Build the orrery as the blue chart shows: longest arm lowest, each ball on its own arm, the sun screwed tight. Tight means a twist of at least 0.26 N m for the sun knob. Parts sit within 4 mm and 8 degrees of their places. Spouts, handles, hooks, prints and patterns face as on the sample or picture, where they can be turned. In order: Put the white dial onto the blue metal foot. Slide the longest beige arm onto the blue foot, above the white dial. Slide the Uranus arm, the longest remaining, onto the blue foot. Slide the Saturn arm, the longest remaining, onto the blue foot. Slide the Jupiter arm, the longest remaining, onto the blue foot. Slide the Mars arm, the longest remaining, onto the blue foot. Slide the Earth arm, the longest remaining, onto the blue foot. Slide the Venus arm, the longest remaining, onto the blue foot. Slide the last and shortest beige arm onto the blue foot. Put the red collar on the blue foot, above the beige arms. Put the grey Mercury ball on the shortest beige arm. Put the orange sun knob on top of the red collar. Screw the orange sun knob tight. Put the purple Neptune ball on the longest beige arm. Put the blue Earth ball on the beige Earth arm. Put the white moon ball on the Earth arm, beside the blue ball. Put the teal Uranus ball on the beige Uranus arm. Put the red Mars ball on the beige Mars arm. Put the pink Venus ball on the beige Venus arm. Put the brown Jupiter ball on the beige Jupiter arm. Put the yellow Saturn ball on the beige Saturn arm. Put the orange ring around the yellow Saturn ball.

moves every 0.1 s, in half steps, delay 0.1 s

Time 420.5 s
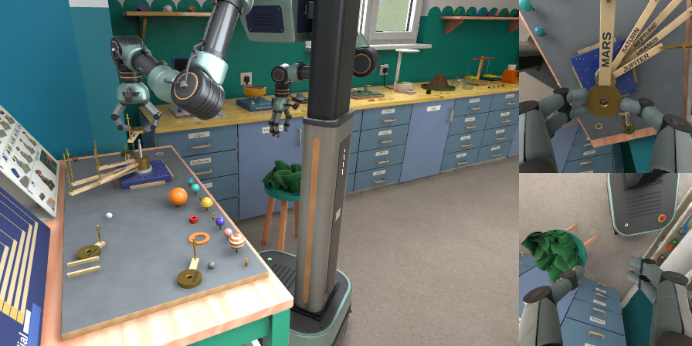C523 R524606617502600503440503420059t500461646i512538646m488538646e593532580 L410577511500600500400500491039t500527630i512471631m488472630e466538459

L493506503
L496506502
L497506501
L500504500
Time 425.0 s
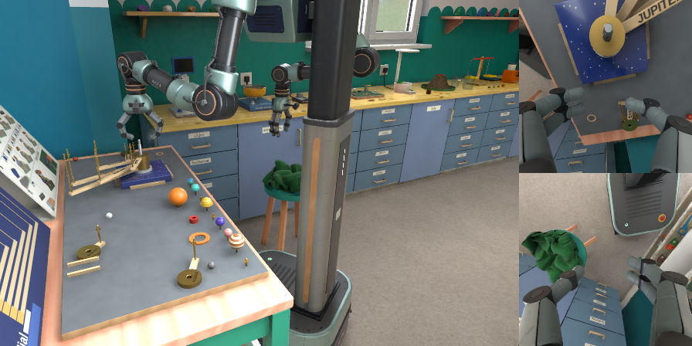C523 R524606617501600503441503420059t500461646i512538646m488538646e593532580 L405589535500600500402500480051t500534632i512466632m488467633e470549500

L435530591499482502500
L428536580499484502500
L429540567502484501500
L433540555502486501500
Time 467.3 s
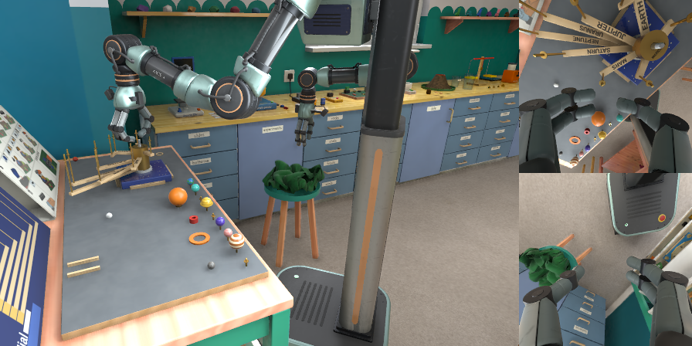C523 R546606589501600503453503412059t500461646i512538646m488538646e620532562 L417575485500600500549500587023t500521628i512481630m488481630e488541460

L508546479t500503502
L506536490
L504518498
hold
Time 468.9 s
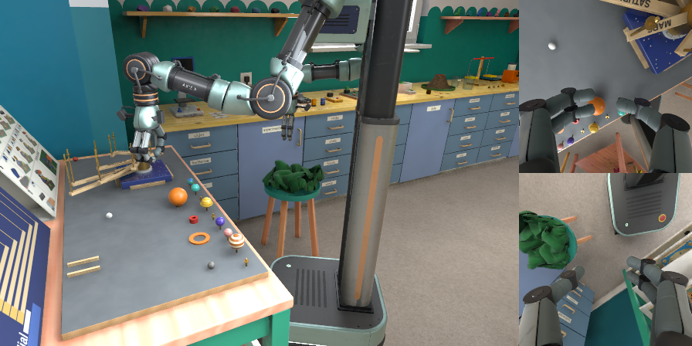C523 R530606609500600503476503403059t500461646i512538646m488538646e607532601 L433584472500600500522500598026t500522629i512479630m488479630e510542466

B507468546
B505479530
hold
hold
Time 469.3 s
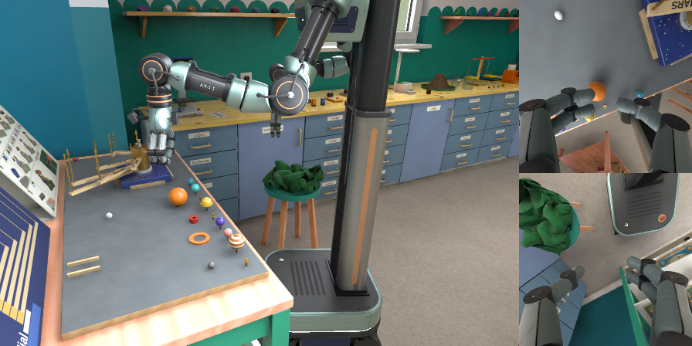C523 R518606618500600503490503401059t500461646i512538646m488538646e596532620 L441584470500600500508500600026t500522629i512479630m488479630e518542473

hold
hold
hold
hold
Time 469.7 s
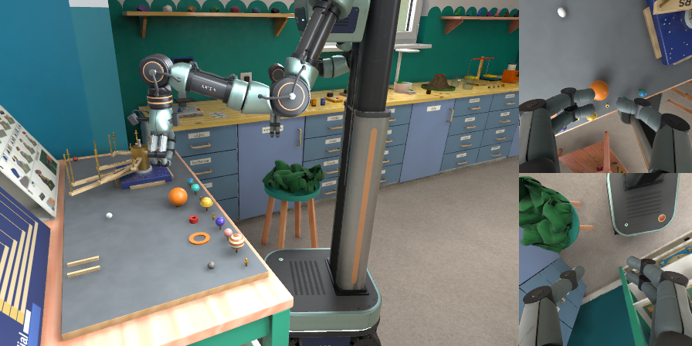C523 R518606617500600504490504401059t500461646i512538646m488538646e596532620 L441585468500600500508500600026t500522629i512479630m488479630e519542473

hold
hold
hold
L507502493500498500500
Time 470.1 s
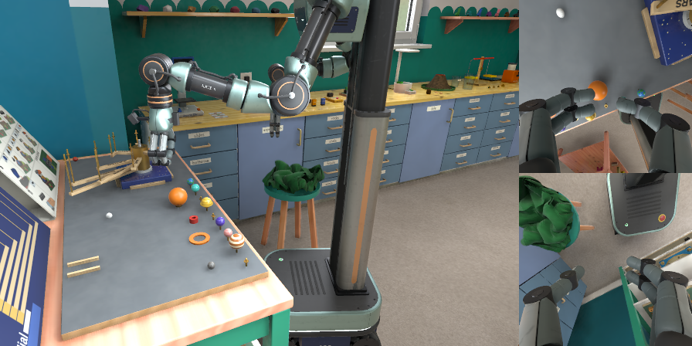C523 R518606617500600503490503401059t500461646i512538646m488538646e596532621 L441585469500600500508500600026t500522629i512479630m488479630e519542473

L513508487500496500500
L523516474500492500500
L532524463502488501500
L544534447501484503500
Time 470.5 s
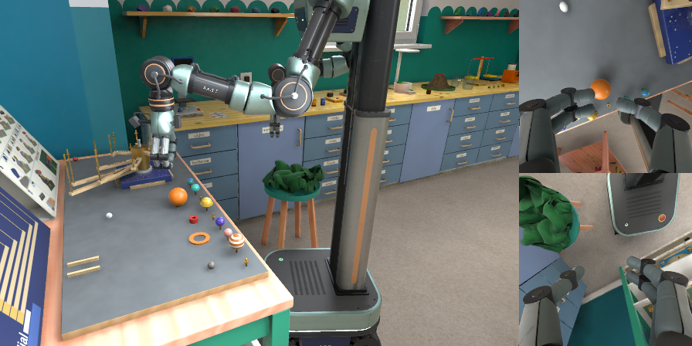C523 R518606617500600503490503401059t500461646i512538646m488538646e596532621 L444587465501600500504500600026t500522629i512479630m488479630e523542468

L551542435499480502500
L553544432500480500500
L552546434500480500500
L546538444500482500500
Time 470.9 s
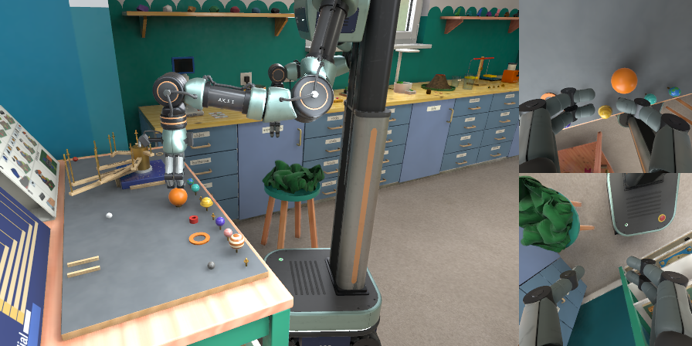C523 R518606617500600503490503401059t500461646i512538646m488538646e596532621 L453595453500600500492500600026t500522629i512479630m488479630e532541459

L540532454500486500500
L526520469500490500500
L516512482500494500500
L508506491
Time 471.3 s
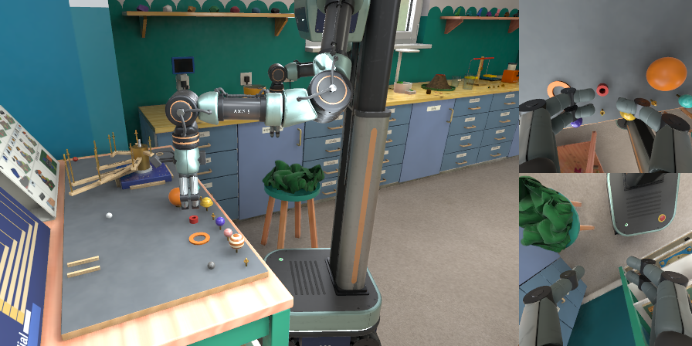C523 R518606617500600504490503401059t500461646i512538646m488538646e596532621 L460602444500600500482500598026t500522629i512479630m488479630e539538452

L504506498
hold
L501500503
hold
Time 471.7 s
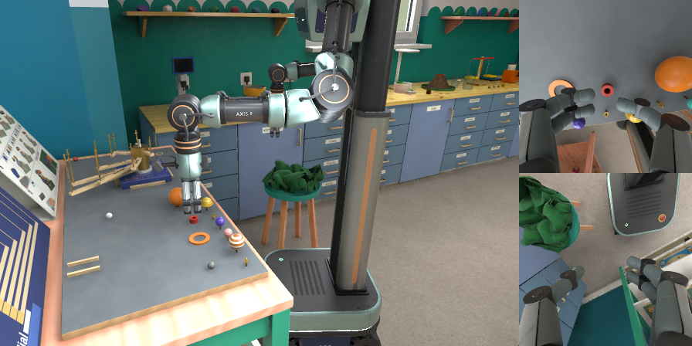C523 R518606617500600504490503401059t500461646i512538646m488538646e596532621 L461604442500600500481500598026t500522629i512479630m488479630e540538451

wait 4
L501498503
hold
hold
hold
L501506503
L500514504
L500528507
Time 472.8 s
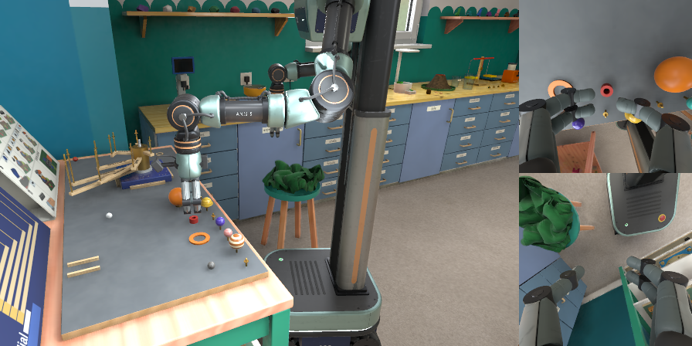C523 R518606617500600503490503401059t500461646i512538646m488538646e596532621 L461604443500600500481500598026t500522629i512479630m488479630e540538452

L500536507
L501536505
L501530503
L500520500
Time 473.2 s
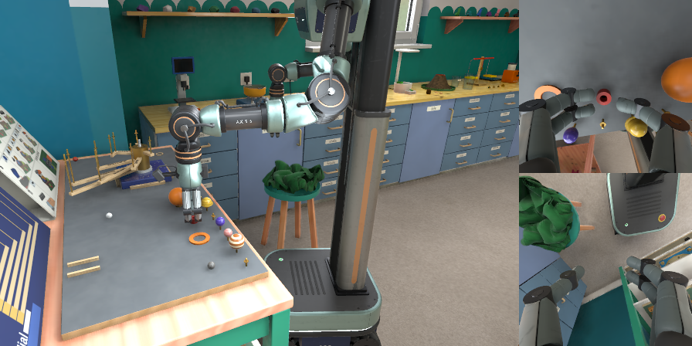C523 R518606617500600503490503401059t500461646i512538646m488538646e596532621 L461612444500600501481500598026t500522629i512479630m488479630e538540456

L502512501
hold
L502500501
Lt500495500i500504500m500504500
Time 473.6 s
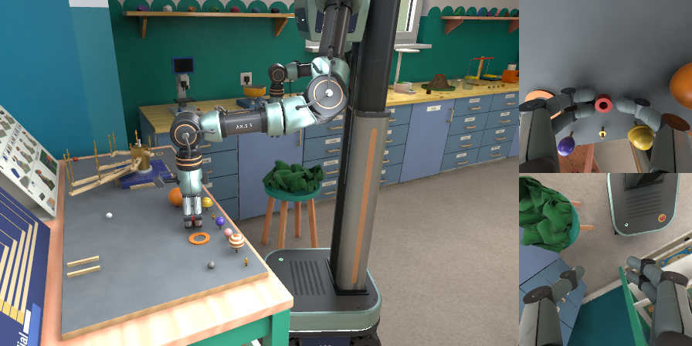C523 R518606617500600503490503401059t500461646i512538646m488538646e596532621 L461614444500600500481500598026t500522629i512479630m488479630e538541457

Lt500492500i500508500m500508500
Lt500496498i500502499m500502499
Lt500494497i500504498m500504498
Lt500492496i500506497m500506497
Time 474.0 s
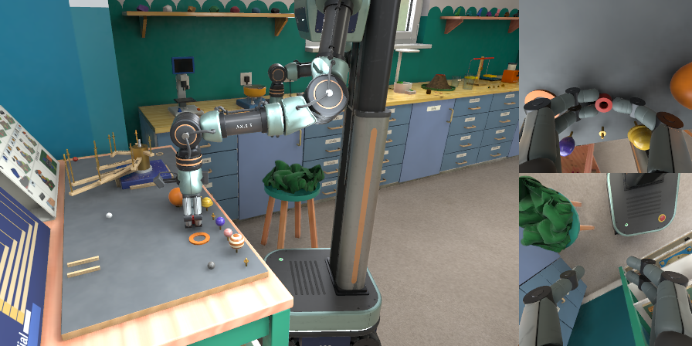C523 R518606617500600503490503401059t500461646i512538646m488538646e596532621 L461614444500600500481500598015t500516628i512484629m488484629e538541457

hold
hold
Lt500493497i500506498m500507498
Li500507497m500507497
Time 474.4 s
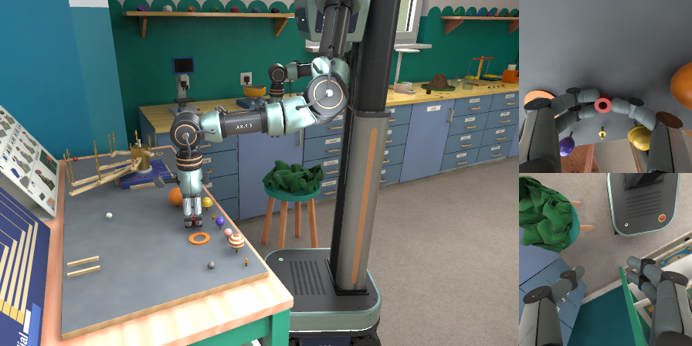C523 R518606617500600503490503401059t500461646i512538646m488538646e596532621 L461614444500600500481500598013t500515628i512485630m488484630e538541457

Lm500508497
L502492501
L502484501
L499470502
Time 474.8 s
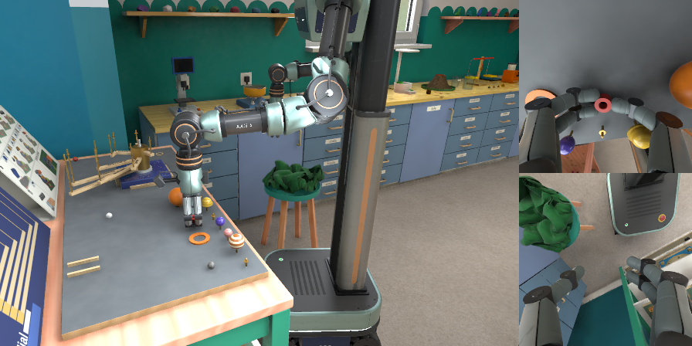C523 R518606617500600503490503401059t500461646i512538646m488538646e596532621 L461613444500600500481500598013t500515628i512485630m488484630e538541457

L497456505
L490436517
L478420531500502500500
L464414551500506500500
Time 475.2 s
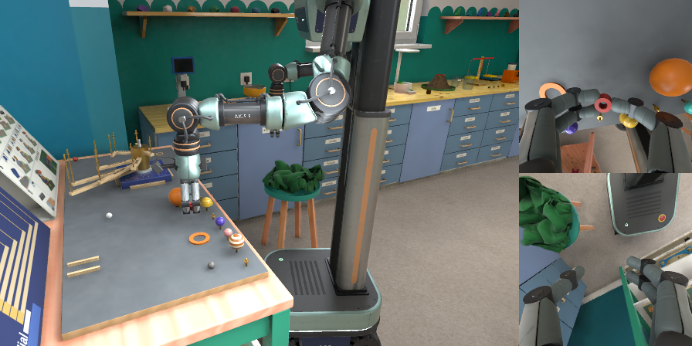C523 R518606617500600504490504401059t500461646i512538646m488538646e596532621 L459601447500600500481500598013t500515628i512485630m488484630e538539454

L453422565500508500500
L446432577500508500500
L442442579500508500500
L439446585500510500500
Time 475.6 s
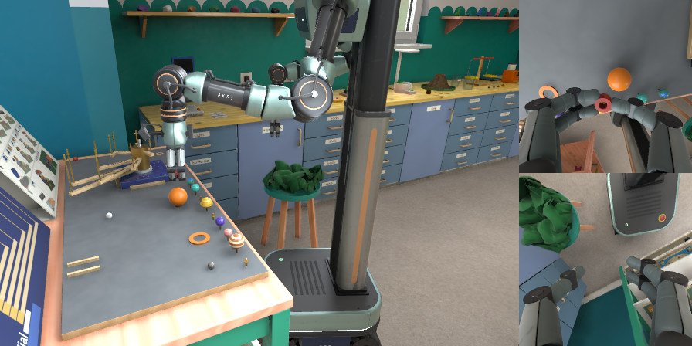C523 R518606617500600504490503401059t500461646i512538646m488538646e596532621 L448587461499600500487500599013t500515628i512485630m488484630e526542465

L438450586500510500500
L439458589500510500500
L439462589498510499500
L437468588500510500500
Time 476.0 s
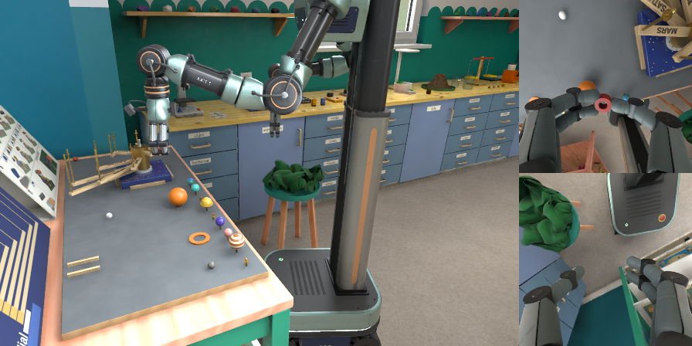C523 R518606617500600504490503401059t500461646i512538646m488538646e596532621 L435578479500600500494500600013t500515628i512485630m488484630e511541483

L436472590500510500500
L443482582500508500500
L449486572499508502500
L465492549
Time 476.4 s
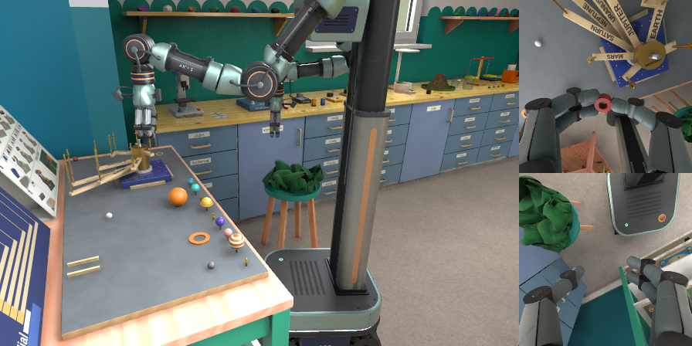C523 R518606617500600503490503401059t500461646i512538646m488538646e596532621 L424575494501600500499500600013t500515628i512485630m488484630e501536495

L475494537502504501500
L480498532502504501500
L472500539500504500500
L463506553500506500500
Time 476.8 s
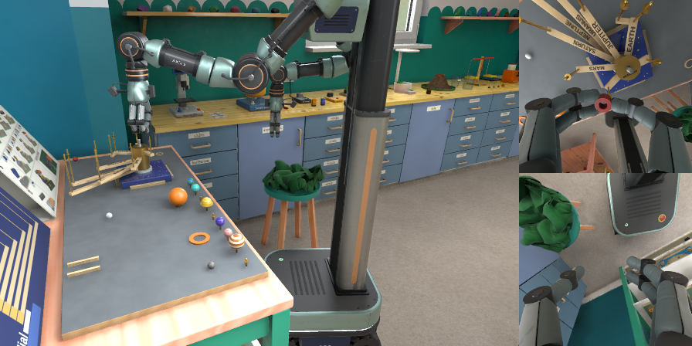C523 R518606617500600503490503401059t500461646i512538646m488538646e596532621 L418574502500600500503500600013t500515628i512485630m488484630e496532501

L459512555500506500500
L471518543
L485520524501502503500
L498516508
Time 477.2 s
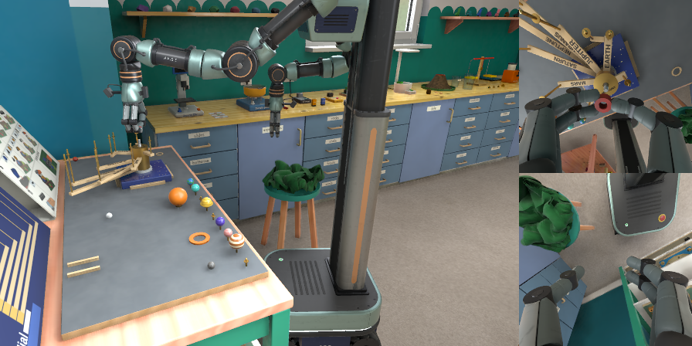C523 R518606618500600503490503401059t500461646i512538646m488538646e596532621 L410577512501600500506500600013t500515628i512485630m488484630e489525506

L502510501
L501504498500500500500
hold
L501498498
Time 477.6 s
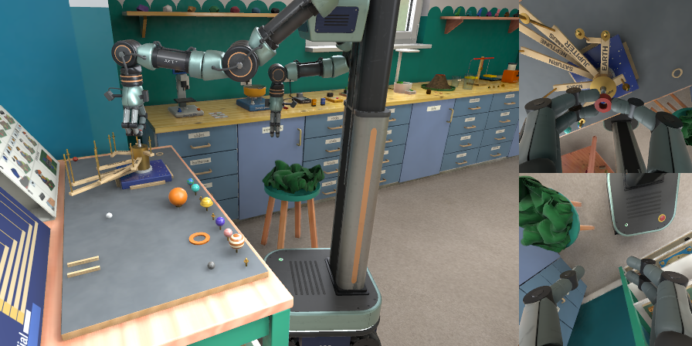C523 R518606617500600503490503401059t500461646i512538646m488538646e596532621 L410579513500600500507500600013t500515628i512485630m488484630e489524507

hold
hold
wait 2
L504498498
hold
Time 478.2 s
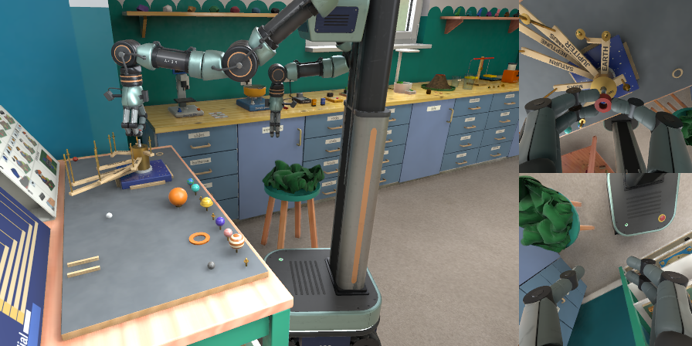C523 R518606617500600503490503401059t500461646i512538646m488538646e596532621 L410579512500600500506500600013t500515628i512485630m488484630e489524507

hold
Lt500493497m500508495
hold
L503500499
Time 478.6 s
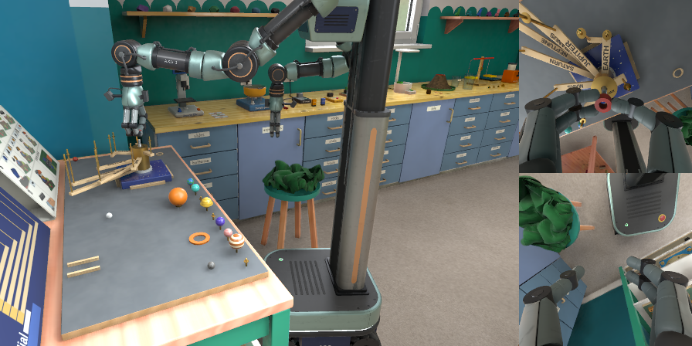C523 R518606617500600503490503401059t500461646i512538646m488538646e596532621 L410579512500600500506500600013t500515628i512485630m488485630e490525506

L503506499
L503516499
L500520500
L500522500
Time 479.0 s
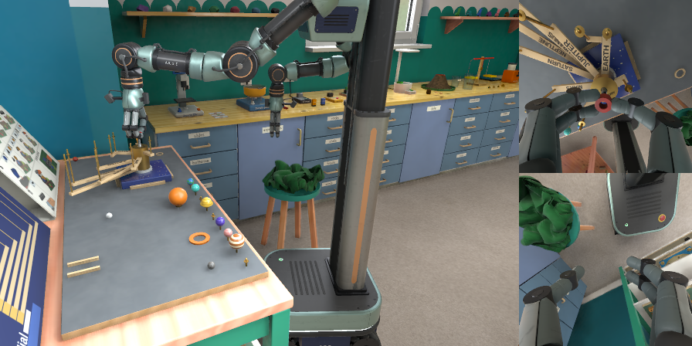C523 R518606617500600503490503401059t500461646i512538646m488538646e596532621 L410582512500600500506500600013t500515628i512485630m488485630e490525506

L503522499
L503526499
L503522499
L500518500
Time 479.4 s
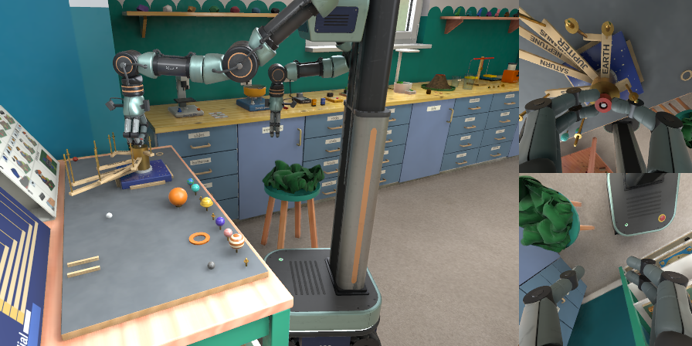C523 R518606617500600503490503401059t500461646i512538646m488538646e596532621 L410588512500600500506500600013t500515628i512485630m488485630e489525506

hold
L503502499
hold
hold
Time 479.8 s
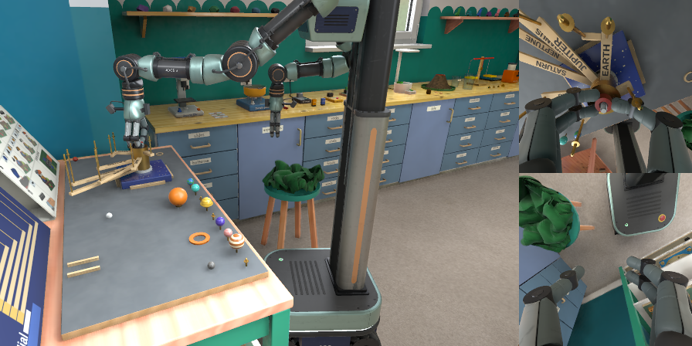C523 R518606617500600503490503401059t500461646i512538646m488538646e596532621 L410589512500600500506500600013t500515629i512485630m488485630e489525506

Lt500495498i500505498m500506497
Lt500498499i500502499m500502499
Lt500501500i500499500m500499500
Lt500502500i500498500m500498500
Lt500503500i500497500m500497500
hold
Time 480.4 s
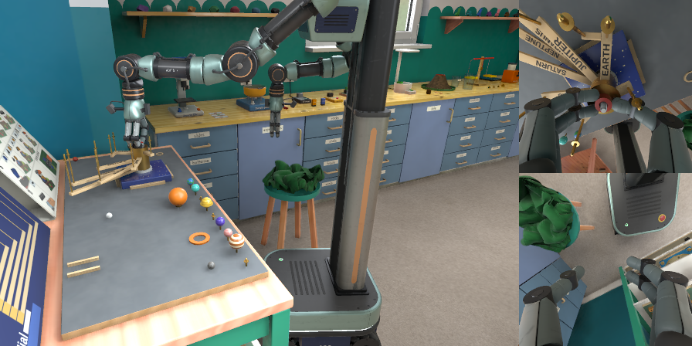C523 R518606617500600503490503401059t500461646i512538646m488538646e596532621 L410589512500600500506500600015t500516629i512484630m488484630e489525506

Li500498500m500498500
Lm500498500
hold
L500488500m500499500
L500478500
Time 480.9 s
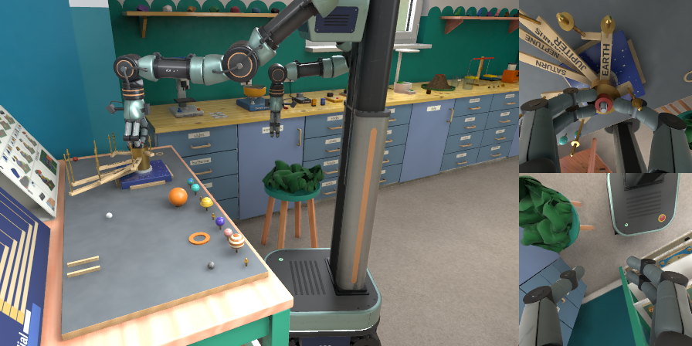C523 R518606617500600503490503401059t500461646i512538646m488538646e596532621 L410588512500600500506500600020t500518629i512482630m488481630e489525506

L501470498t500501500m500501500
L505466496m500500501
L512452484t500502501i500499501
L523438467
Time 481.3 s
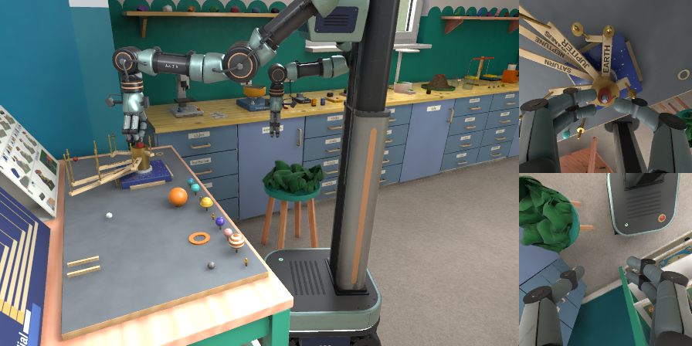C523 R518606617500600503490503401059t500461646i512538646m488538646e596532621 L410583512500600500507500600021t500519629i512481630m488481630e490525506

L538446439
L550464414t500499500
L558486402t500497499i500502499m500502499
L560498398t500498500i500502500m500502500
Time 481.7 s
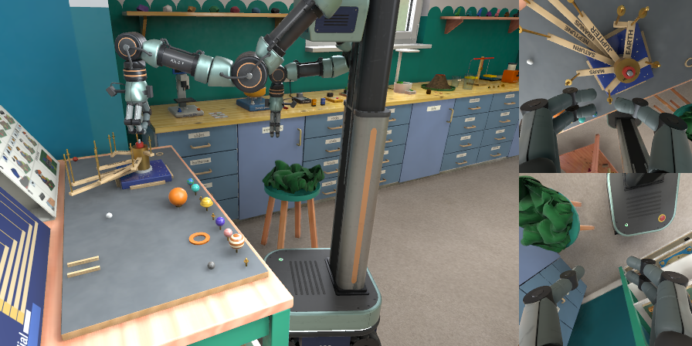C523 R518606617500600503490503401059t500461646i512538646m488538646e596532621 L420573496500600500506500600021t500519629i512481630m488481631e497533497

L560506398t500498499i500502499m500502499
L560506398t500496498i500504498m500504498
L560508398t500500499i500501500m500501500
L560510398t500501501i500499501
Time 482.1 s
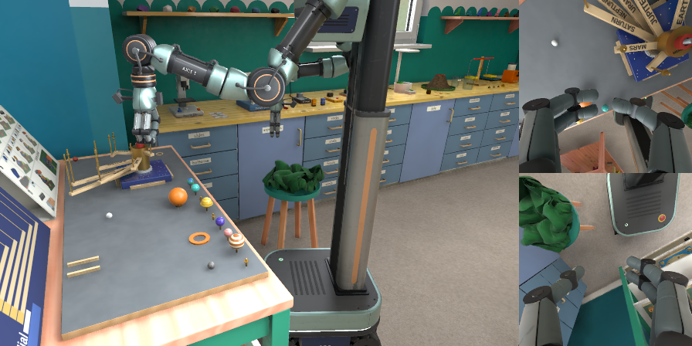C523 R518606617500600503490503401059t500461646i512538646m488538646e596532621 L432575475500600500507500600015t500516628i512484629m488484629e508539480

L559514400
L558518404i500499501m500499501
L559522403
L558524402
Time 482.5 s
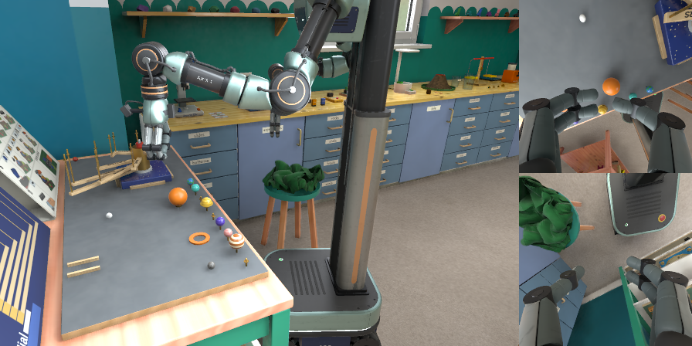C523 R518606617500600503490503401059t500461646i512538646m488538646e596532621 L442578457500600500507500600018t500518629i512483631m488483630e518539465

L558528402
L559532403
L557536406
L556538408
